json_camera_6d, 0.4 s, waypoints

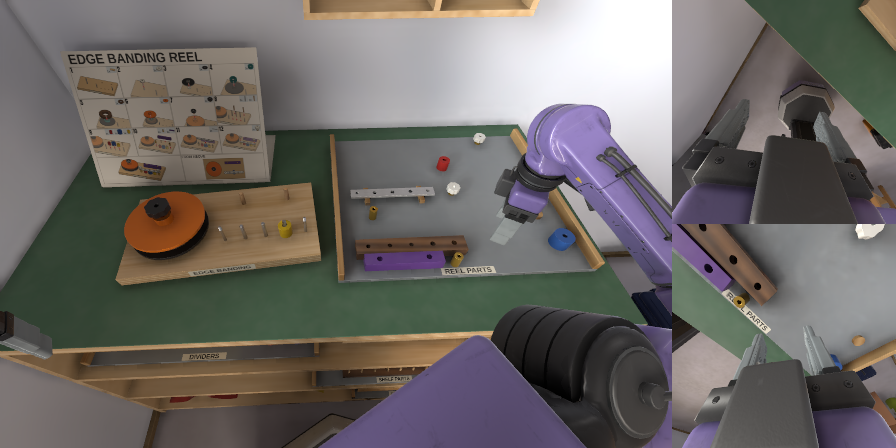R 319 2 611, -1 61 79, 46 -70 55, 55. L -433 182 405, 0 61 79, 85 -41 32, 94. Base. Head -31 52. Camera 1382, 0 -61 -79
{"right": {"position": [0.319, 0.002, 0.611], "rotation": [-0.886, -0.373, 0.276, 0.464, -0.696, 0.549], "gripper": 0.055}, "left": {"position": [-0.433, 0.182, 0.405], "rotation": [-0.520, -0.675, 0.524, 0.854, -0.411, 0.318], "gripper": 0.094}, "base": [0.000, 0.000, 0.000], "head": [-0.547, 0.911]}

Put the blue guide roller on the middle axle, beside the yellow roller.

{"right": {"position": [0.478, 0.001, 0.636], "rotation": [-0.917, -0.314, 0.246, 0.399, -0.721, 0.567], "gripper": 0.055}, "left": {"position": [-0.433, 0.182, 0.405], "rotation": [-0.519, -0.676, 0.523, 0.855, -0.410, 0.319], "gripper": 0.094}, "base": [0.000, 0.000, 0.000], "head": [-0.549, 0.910]}
